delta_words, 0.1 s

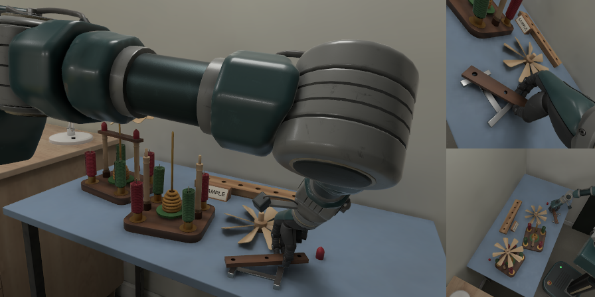R 155 414 613, 0 100 -1, -12 1 99, 21, tips 15 29 124, 24 66 125, 6 66 125, -9 41 58, -21 41 52. Base. Camera 1248, 2 28 96, 100 -6 0

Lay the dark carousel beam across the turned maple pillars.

R left 11 up 33 away 12 ccw 1 close 15t504530488i497485495m499486494r499501499l500500500 B500500500
